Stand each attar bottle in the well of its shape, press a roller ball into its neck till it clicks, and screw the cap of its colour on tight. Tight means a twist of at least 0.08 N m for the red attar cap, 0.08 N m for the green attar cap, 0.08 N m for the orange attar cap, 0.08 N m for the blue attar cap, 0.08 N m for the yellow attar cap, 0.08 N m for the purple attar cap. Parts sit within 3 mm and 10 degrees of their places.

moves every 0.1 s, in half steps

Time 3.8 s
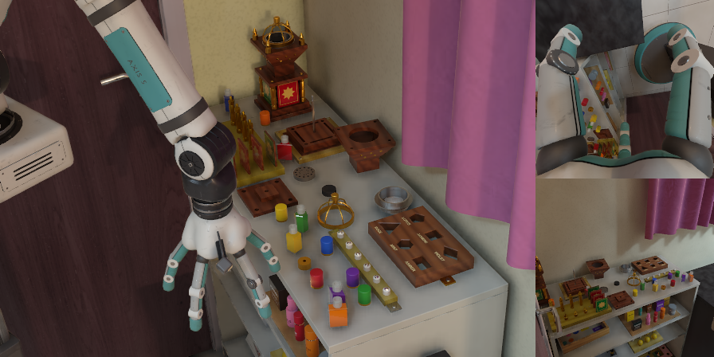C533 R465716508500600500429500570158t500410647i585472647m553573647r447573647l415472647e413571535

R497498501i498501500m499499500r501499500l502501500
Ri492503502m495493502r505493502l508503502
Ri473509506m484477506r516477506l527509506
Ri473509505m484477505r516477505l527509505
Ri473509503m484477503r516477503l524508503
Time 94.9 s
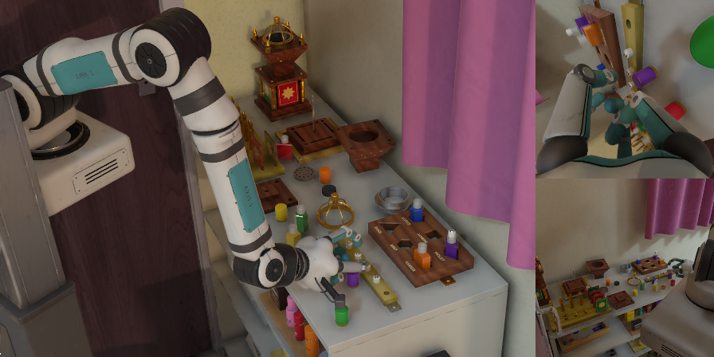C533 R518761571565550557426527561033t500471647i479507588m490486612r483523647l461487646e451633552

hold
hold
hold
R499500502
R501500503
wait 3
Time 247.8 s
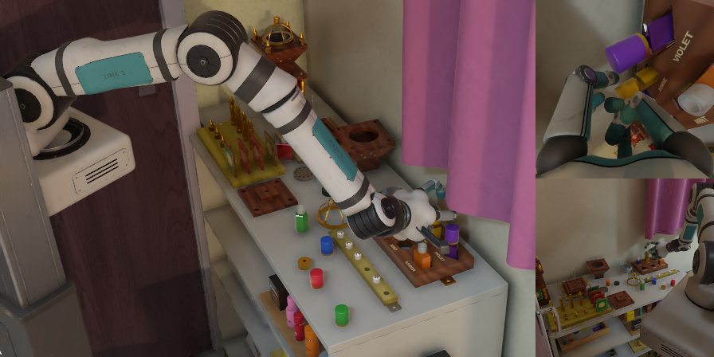C533 R563755596554550568416527547030t500474646i478507587m491486611r485522647l461487646e465644573

R503500497508452494500
R501500496506462496500
R501498498503474497500
R498498499
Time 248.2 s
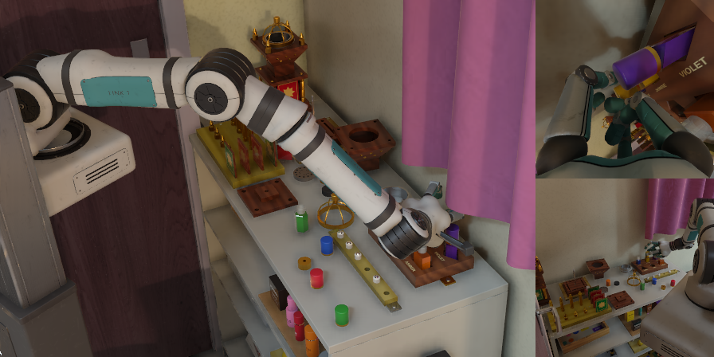C533 R564755596536546581407528526030t500474646i478507587m491486611r485522647l461487646e467659569

R497498501500496500500
hold
hold
R498496499t500510500r506492500
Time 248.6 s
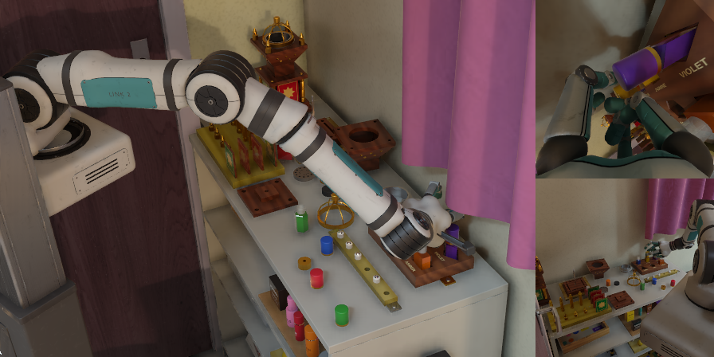C533 R564755596535547581407527525030t500474647i478507587m491486611r485521647l461487646e467660569

hold
hold
Rt500505499r504493498
Rt500508498r506489496
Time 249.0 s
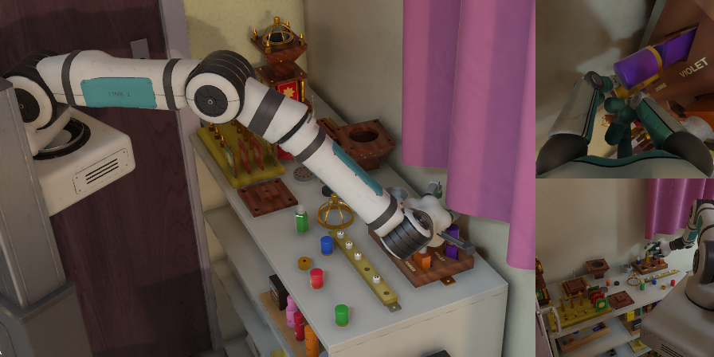C533 R564755596536546581407527525022t500481648i478507587m491486611r488517649l461487646e467660569

Rt500511496r507486493
Rt500513495r509483490
Rt500515492r509482489
Rt500516490
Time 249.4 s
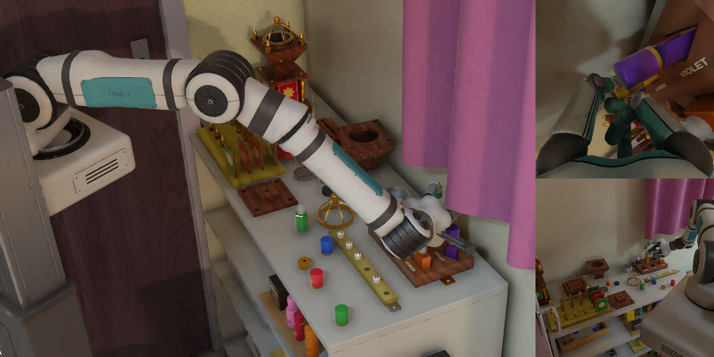C533 R564755596536546581407527525020t500483648i478507587m491486611r489517649l461487646e467660569

hold
hold
hold
R497498501500510500500
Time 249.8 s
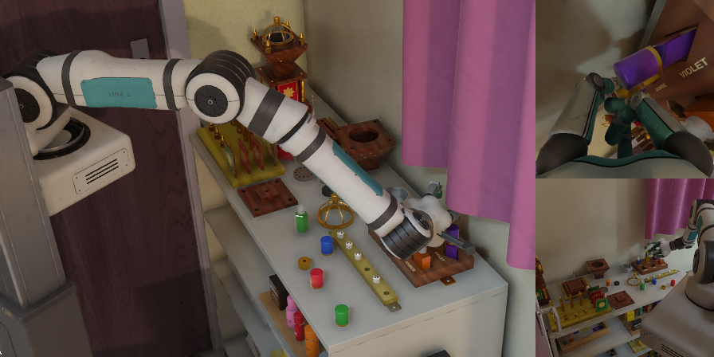C533 R564755596536546581407527526020t500484647i478507587m491486611r489518649l461487646e467660569

R495498503497522501500
R492496504495532503500
R492496506492540504500
R492496506492544504500
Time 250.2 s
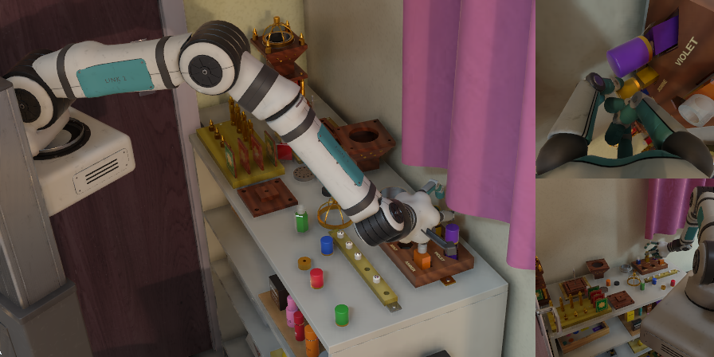C533 R563755596552549570415527545020t500484647i478507587m491486611r489518649l461487646e466648571

R492496506494544504500
R492498506494544504500
R494498506496544505500
R494498506497544503500
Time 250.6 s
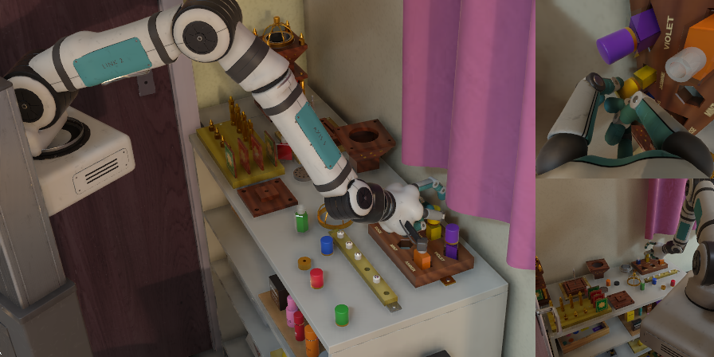C533 R563755597571554545435526572020t500484647i478507587m491486611r489518649l461487646e464636578

R494498506498544499500
R496498507500546500500
R496498507500546500500
R496498507498546499500
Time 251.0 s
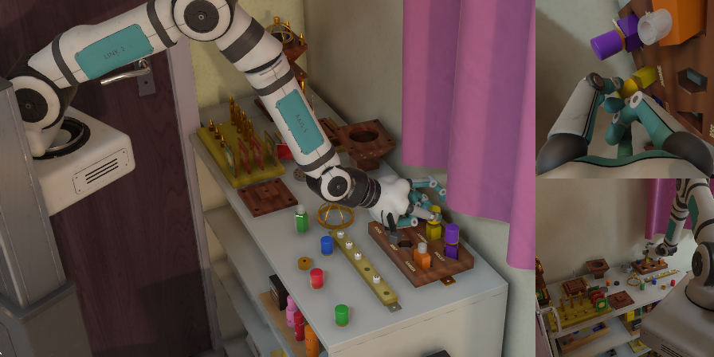C533 R562755598582554519462526589020t500484647i478507587m491486611r489518649l461487646e463631588

R497498508498546499500
R497498508500546500500
R499498508500546500500
R500498506499546502500
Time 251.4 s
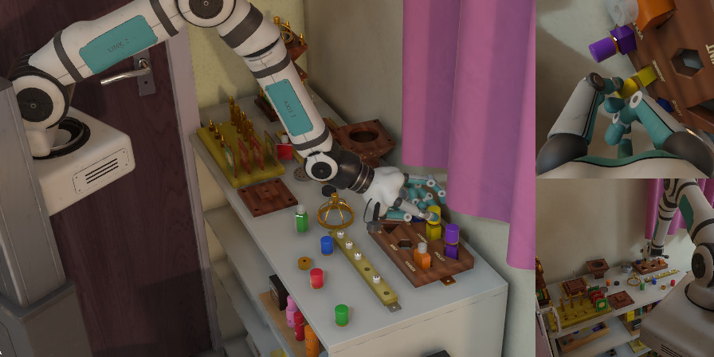C533 R562755598583555491494526596020t500484647i478507587m491486611r489518649l461487646e463630599

R500498506499544504500
R501498504501542504500
R503496505503542505500
R503496505502542507500
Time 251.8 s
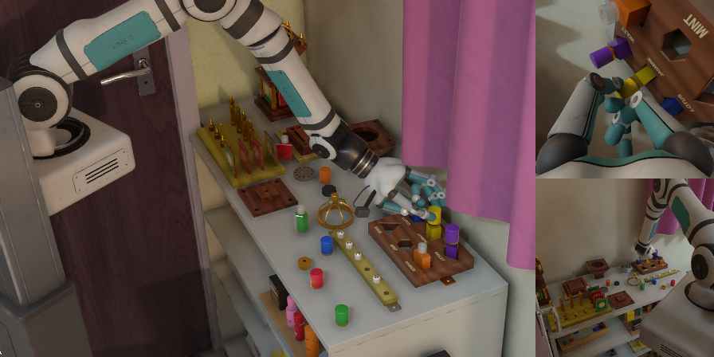C533 R562755599574558467523525594020t500484647i478507587m491486611r488518649l461487646e462632609

R503496505504544508500
R503496505504544506500
R501498504503546505500
R501498504501546503500
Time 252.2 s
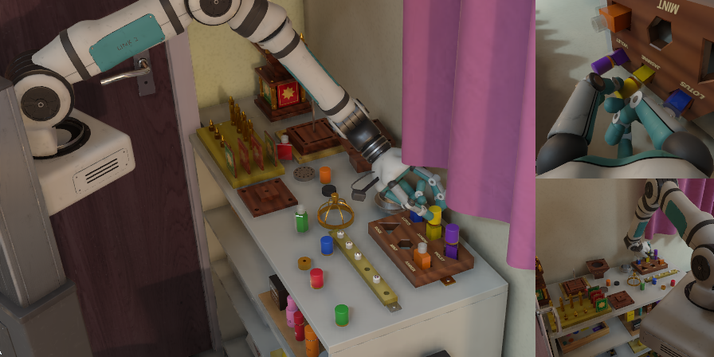C533 R562755600557562446551524583020t500484647i478507587m491486611r489518649l461487646e463637616

R503498505500546500500
R503498503498546499500
R503500503496546499500
R501500504497538497500
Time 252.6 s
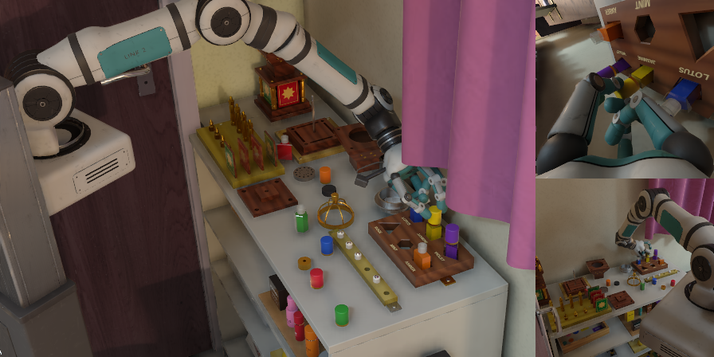C533 R563755600537561430575525561020t500484647i478507587m491486611r489518649l461487646e465649621

R499500502497530497500
R498500499498518499500
R498498499500508500500
hold
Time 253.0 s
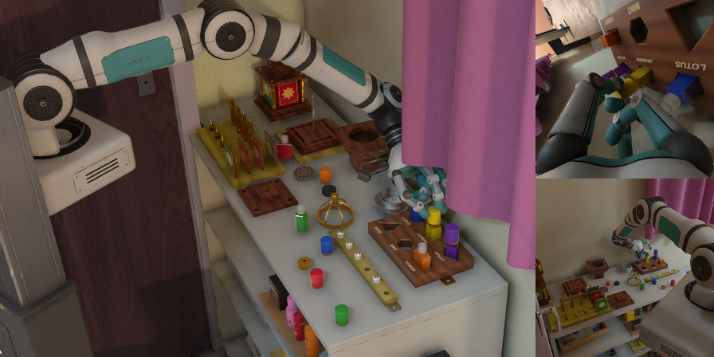C533 R563755601529560425582525551020t500484647i478507587m491486611r488518649l461487646e466657622

hold
Rt500487500r498502500
R498498499t500487497r497504500
Rt500487497r496506500
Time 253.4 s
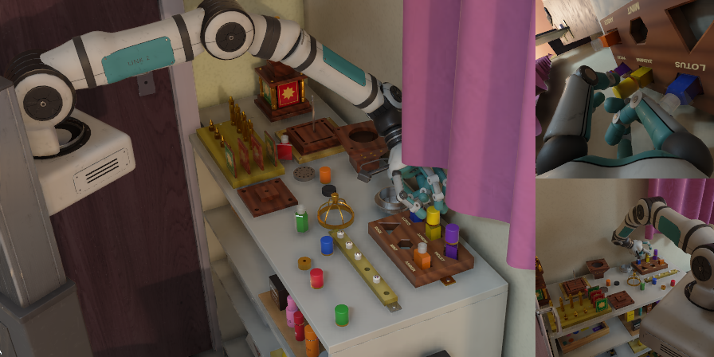C533 R563755601529560425582525552028t500474645i478507587m491486611r487519649l461487646e467657622

Rt500492499r498504501
Rt500499502r500501500
Rt500503502r500499499
Rt500504502r500499498
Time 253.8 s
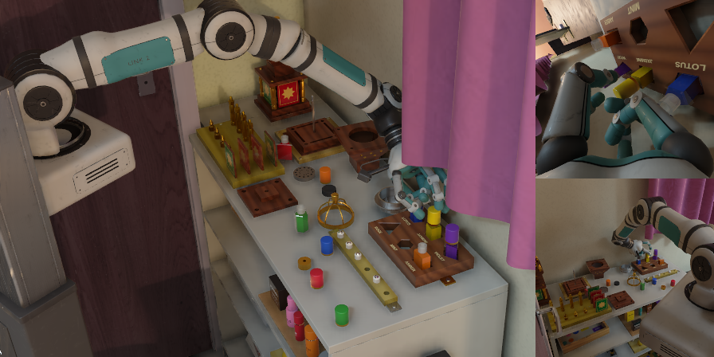C533 R563755601529560425582525552031t500471646i478507587m491486611r486521648l461487646e467657622

Rt500503501
Rr499500499
hold
hold
R497498497500488500500
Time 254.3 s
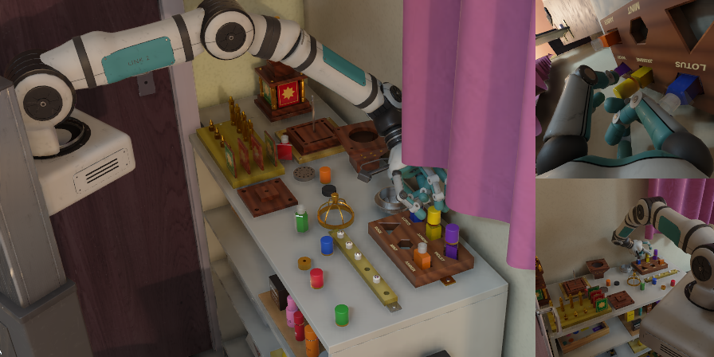C533 R563755601529560426581525552030t500473647i478507587m491486611r485521647l461487646e467657622

R495498496500476500500
R493494496504464501500
R494494494506454502500
R492494491504448501500
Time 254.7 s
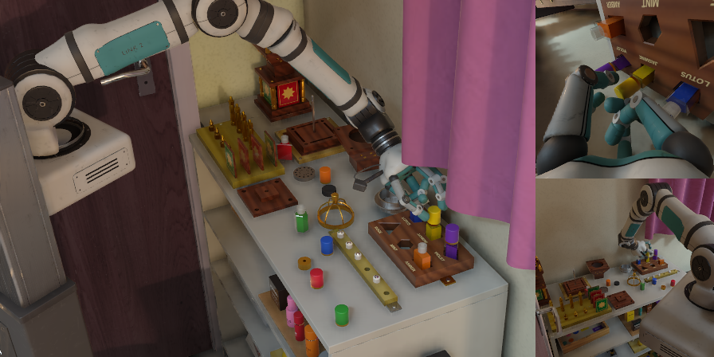C533 R563755600549562439562524574030t500473647i478507587m491486611r485521647l461487646e465644619

R492498493502448501500
R492498493498450499500
R494498492497454497500
R496498492496456494500
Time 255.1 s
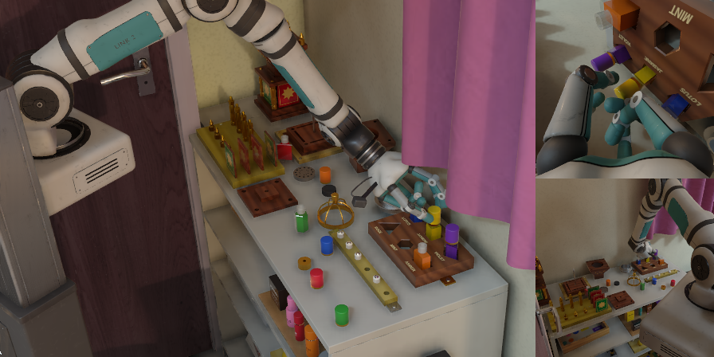C533 R562755599568560459532525591030t500473647i478507587m491486611r485521647l461487646e462634613

R496498494496458492500
R496500494499458491500
R497498495499456491500
R498498493498456493500
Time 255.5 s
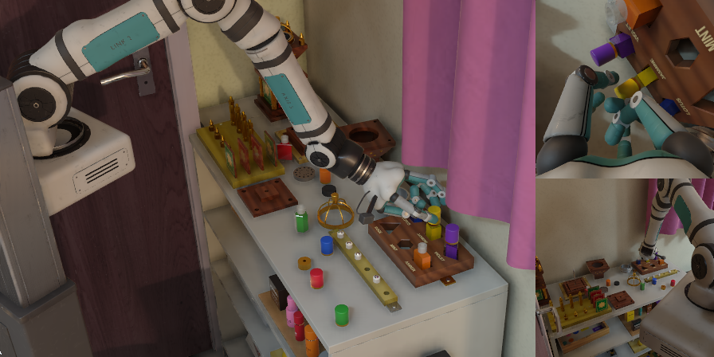C533 R562755598581556482504526597030t500473647i478507587m491486611r485521647l461487646e462631605

R498498493499456496500
R498498493501456498500
R500498494501456498500
R502496494501454498500
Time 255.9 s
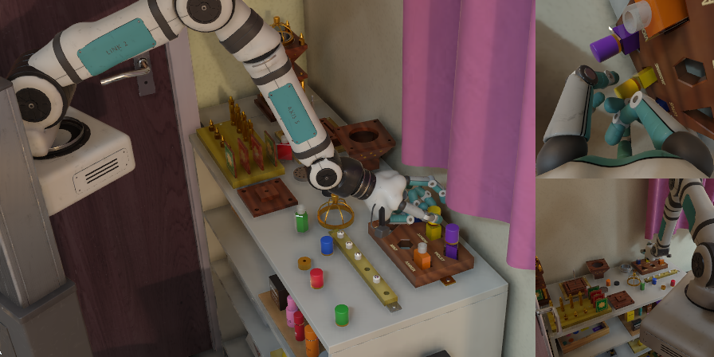C533 R562755598583554509473526593030t500473647i478507587m491486611r485521647l461487646e463630595

R502496494501454498500
R500498494501454498500
R500498494500454500500
R502496494500452500500
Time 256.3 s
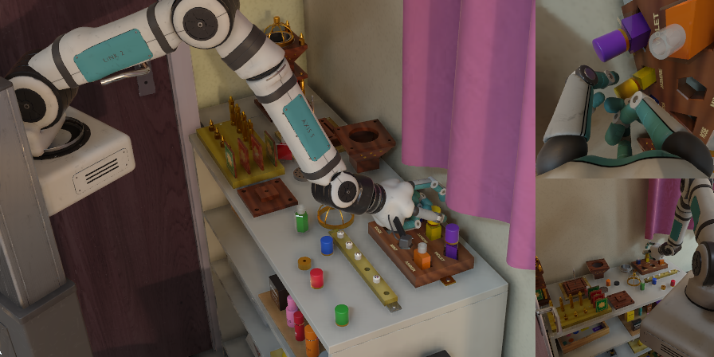C533 R563755597576554536444526579030t500473647i478507587m491486611r485521647l461487646e463633584

R504496495501448498500
R504498495504448495500
R504498495504448493500
R504498495506446494500
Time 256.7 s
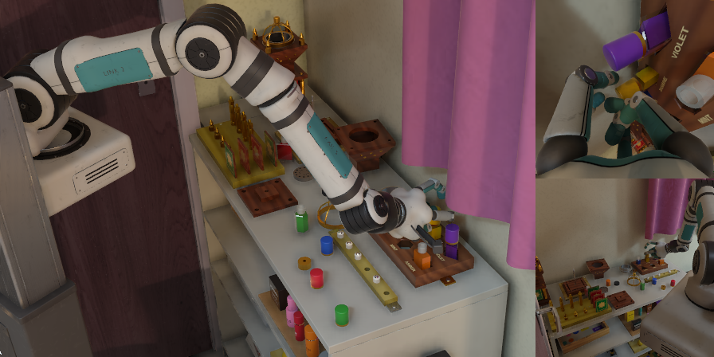C533 R564755597559551563420527553030t500473647i478507587m491486611r485521647l461487646e465642574

R504500495508446494500
R501500496508454494500
R499500497506464496500
R499498497503478497500
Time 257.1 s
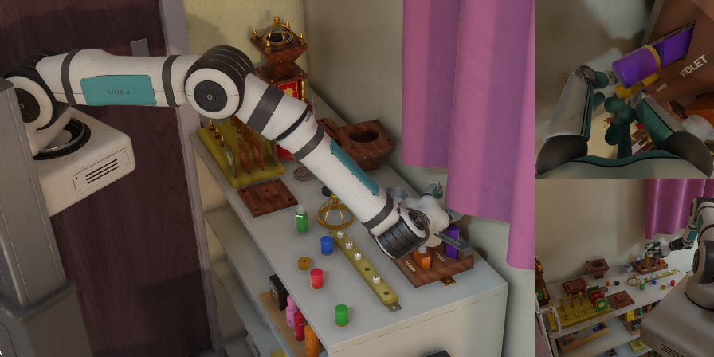C533 R564755596537546581408528527030t500473647i478507587m491486611r485521647l461487646e467658569

hold
R497496501500498500500
hold
hold
Rt500510500r506492500
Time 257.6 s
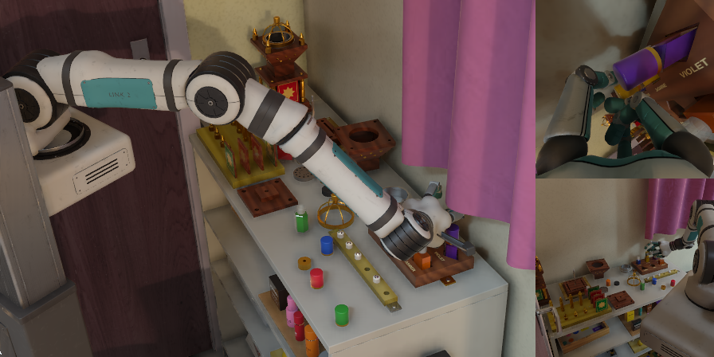C533 R564755596536546581407527525030t500473647i478507587m491486611r485521647l461487646e467661569

hold
hold
Rt500505499r504494498
Rt500508497r506491496
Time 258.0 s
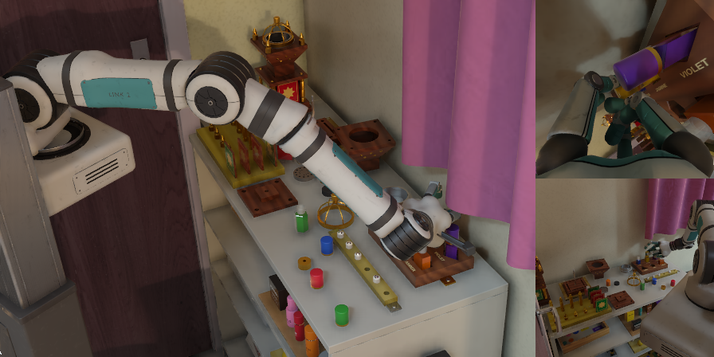C533 R564755596536546581407527525022t500481648i478507587m491486611r488517648l461487646e467660569

Rt500511496r508488494
Rt500513494r509485492
Rt500514493r509483490
Rt500515491r508482489
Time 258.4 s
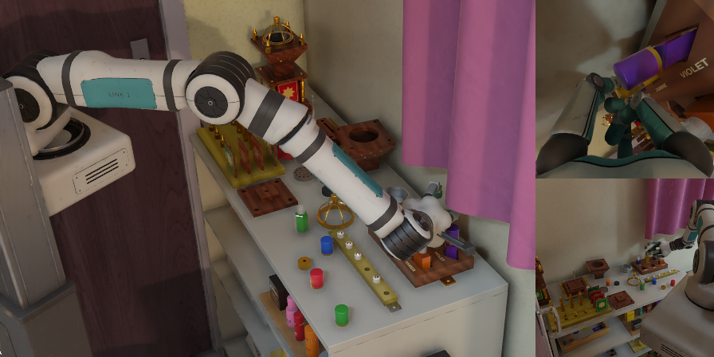C533 R564755596536546581407527525020t500483648i478507587m491486611r489517649l461487646e467660569

hold
hold
R497498501500510500500
R495496503497520501500
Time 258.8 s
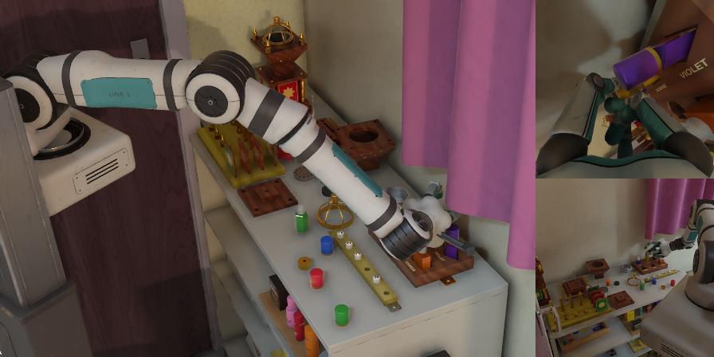C533 R564755596538546580408527528019t500484647i478507587m491486611r489518648l461487646e467659569

R492496504495532503500
R492496506492540504500
R490496505492544504500
R492496506494544506500
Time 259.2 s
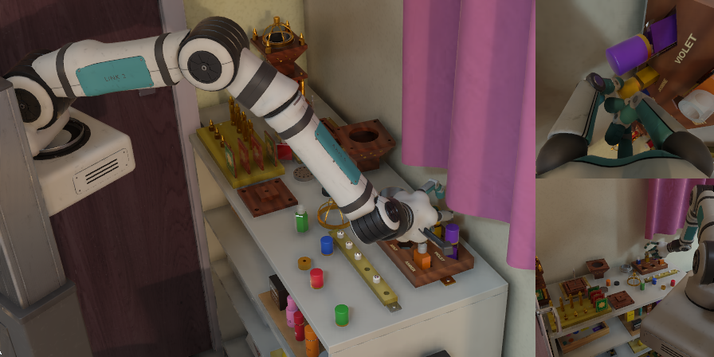C533 R563755597557550565418527551019t500484647i478507587m491486611r489518648l461487646e465645573

R492496506494544506500
R494496506496544505500
R494498506497544501500
R494498506498544499500
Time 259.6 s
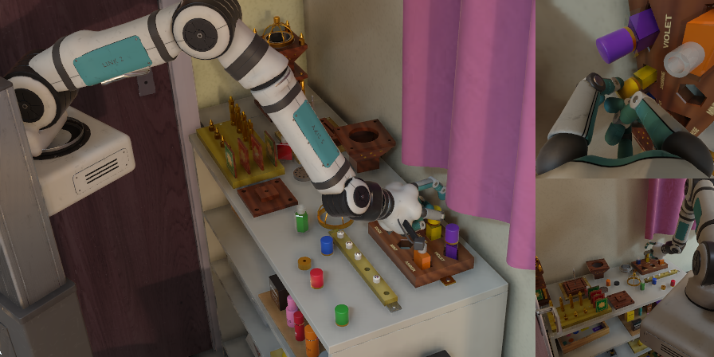C533 R563755597573554542438526574019t500484647i478507587m491486611r489518648l461487646e464635580

R494498506500546500500
R496498507500546500500
R496498507500546500500
R497498508500546500500
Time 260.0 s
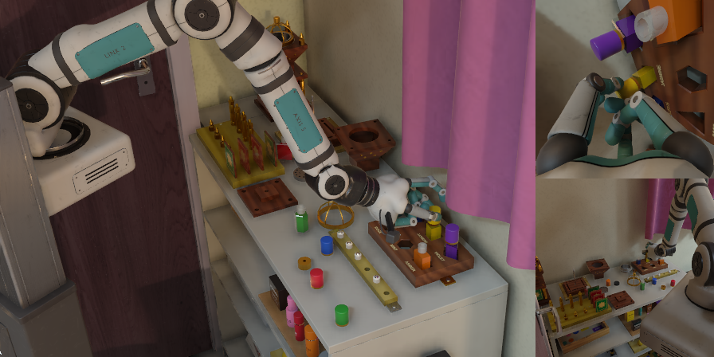C533 R562755598583554516466526590019t500484647i478507587m491486611r489518648l461487646e463631591

R497498508498546499500
R499498508498546499500
R500498506499546502500
R500496506501544504500
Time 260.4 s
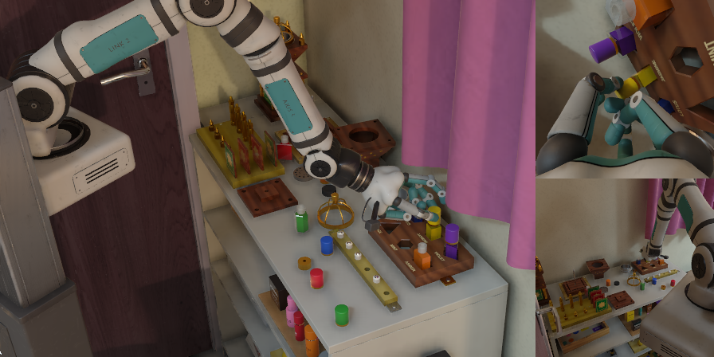C533 R562755598583555488497526597020t500483647i478507587m491486611r490517647l461487646e463630602

R500496506501544504500t500501499r501493498
R503496505502542507500t500502499r500489497
R503496503504542508500t500503498r500486497
R503496503504544508500t500507497r501485496
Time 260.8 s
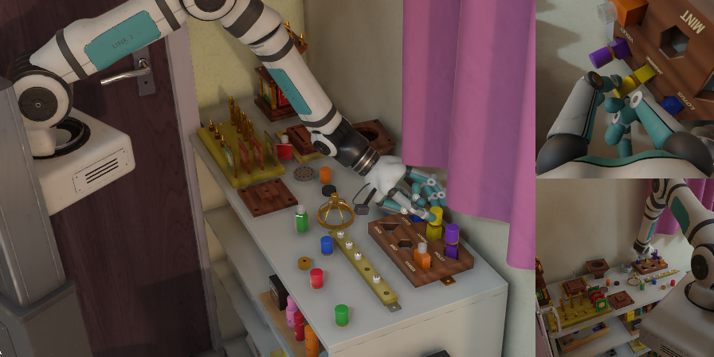C533 R562755599572559465525525594020t500480648i478507587m491486611r489514647l461487646e462632611

R503498505503546505500t500511495r502486495
R504498501503546503500t500513493r502487494
R504498499501546503500
R504500499500548500500
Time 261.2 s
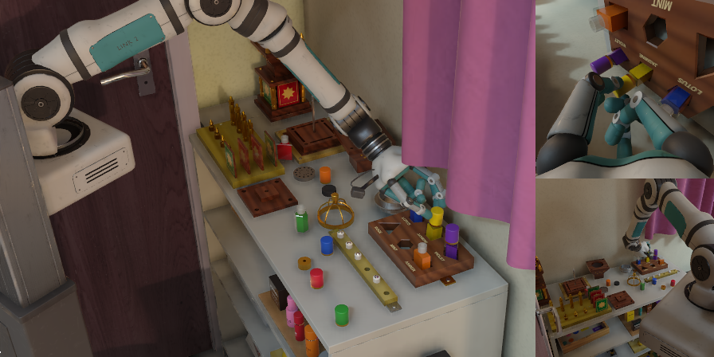C533 R562755601555563445553524581015t500485646i478507587m491486611r490512647l461487646e463638617

R505500497497548497500t500499501r501502498
R504500495494546498500t500498502r500503498
R503502492496540499500t500497502r500504498
R502500494497532497500
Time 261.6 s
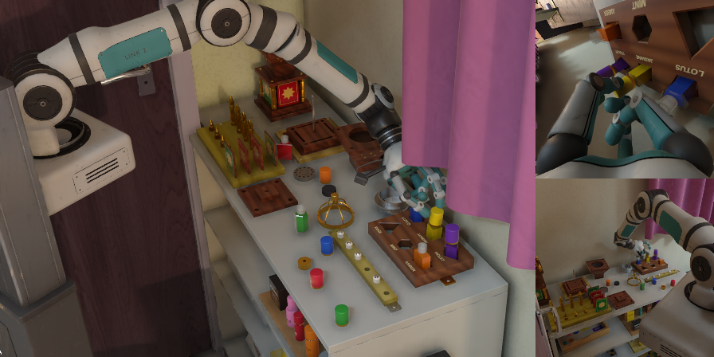C533 R563755601535561429576525560018t500483647i478507587m491486611r492515645l461487646e466651622

R500500494498522499500r498499501
R498500493498510499500t500501500r497494502
R500498494t500501499r499495502
Rt500502498r500494501
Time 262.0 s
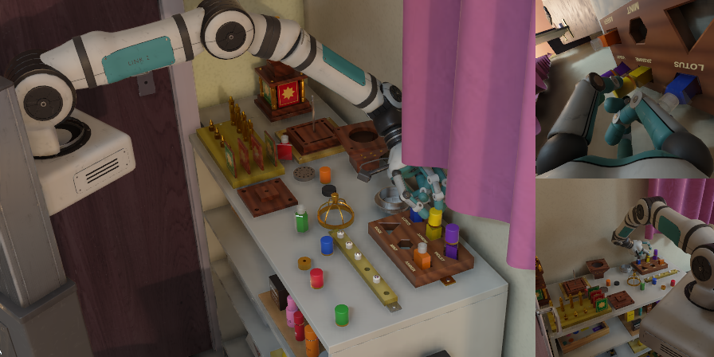C533 R563755601529560426582525552018t500483648i478507587m491486611r491514647l461487646e466657622

Rt500504497r499494501
R498498499500500500500t500506496r498493500
Rt500507496r497493499
Rt500507496r498494497
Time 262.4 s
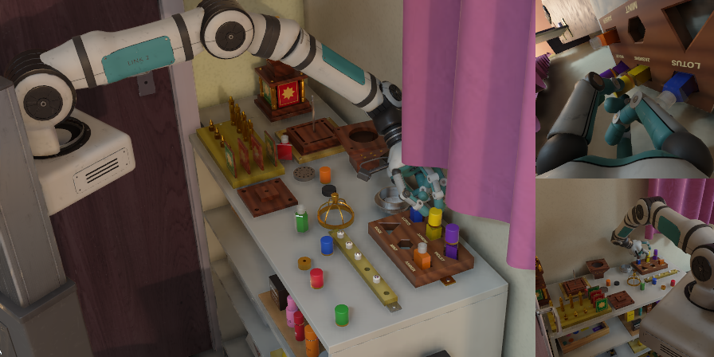C533 R563755602529560426581525552015t500486645i478507587m491486611r490512648l461487646e466657623

Rt500505498r497498497
hold
Rt500494501r496506500
Rt500485499r493509501
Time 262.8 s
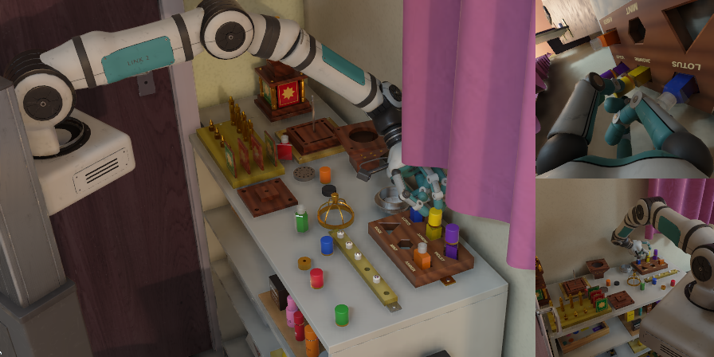C533 R563755602529560426581525552019t500485644i478507587m491486611r487515647l461487646e466657623

Rt500487497r493510501
Rt500489499r496507501
Rt500497502r500501500
Rt500500504r502499499
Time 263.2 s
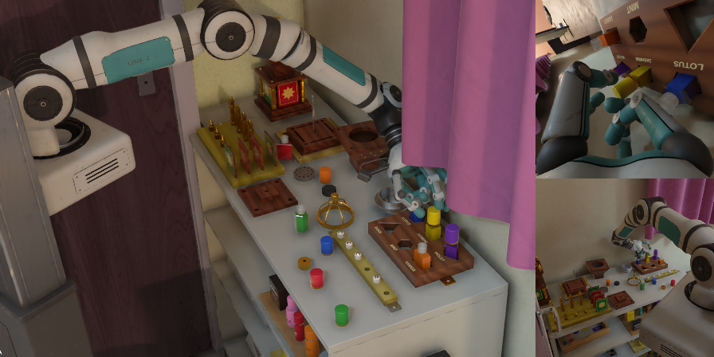C533 R563755601529560426582525552033t500472644i478507587m491486611r483523648l461487646e466657622

hold
hold
hold
hold
R497496497500488500500
